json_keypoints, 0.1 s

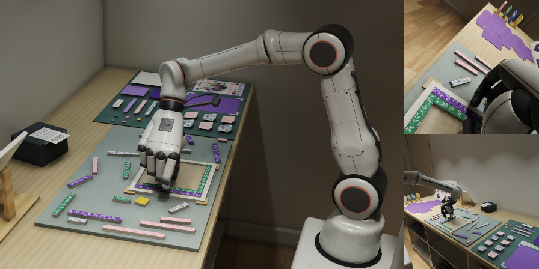R 535 64 37, 0 0 -100, -13 99 0, 13, tips 24 42 155, 25 89 157, 9 63 95, -14 58 84, -32 59 75. Base. Camera 101 1226 782, 26 -86 -43, -95 -32 6
{"arm": {"points": [535.7, 63.8, 157.4, 537.3, 47.2, 37.4, 532.9, 80.0, 37.4], "thumb": [24.1, 41.5, 155.0], "index": [25.0, 89.3, 156.7], "middle": [9.5, 62.6, 94.5], "ring": [-14.3, 58.4, 83.8], "little": [-31.5, 58.6, 75.3]}, "base": [0.0, 0.0, 0.000]}

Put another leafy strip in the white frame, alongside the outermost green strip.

{"arm": {"points": [546.8, 81.4, 170.7, 548.2, 63.9, 50.7, 543.8, 98.1, 50.6], "thumb": [24.1, 40.7, 155.1], "index": [25.0, 91.1, 156.7], "middle": [8.5, 62.6, 102.5], "ring": [-14.3, 57.4, 91.8], "little": [-30.3, 56.0, 81.1]}, "base": [0.0, -0.1, 0.000]}
